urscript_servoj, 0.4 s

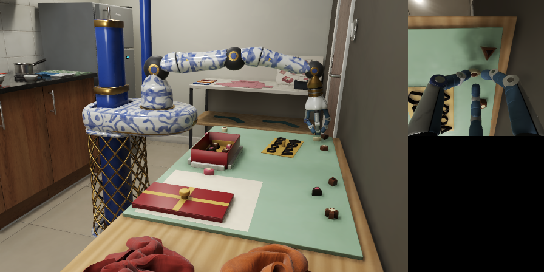R joints -11 75 -18 28 17 68 35, 757 78 56, 17 0 -98, 84 -53 15, 24, tips 0 -20 147, 17 10 147, -17 10 146. Torso joints 506. Base. Camera 670 -1344 424, -27 92 -29, 96 28 2
servoj([-0.1943, 1.3161, -0.3156, 0.4909, 0.3010, 1.1833, 0.6024])
rq_move(212)
set_thumb([0.000, -0.020, 0.147])
set_index([0.017, 0.010, 0.147])
set_middle([-0.017, 0.010, 0.146])
set_torso([0.506])
set_base([0.000, 0.000, 0.0000])

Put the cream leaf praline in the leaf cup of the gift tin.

servoj([-0.2015, 1.3240, -0.3145, 0.5289, 0.2980, 1.1351, 0.5910])
rq_move(202)
set_thumb([0.000, -0.023, 0.147])
set_index([0.019, 0.012, 0.147])
set_middle([-0.019, 0.012, 0.146])
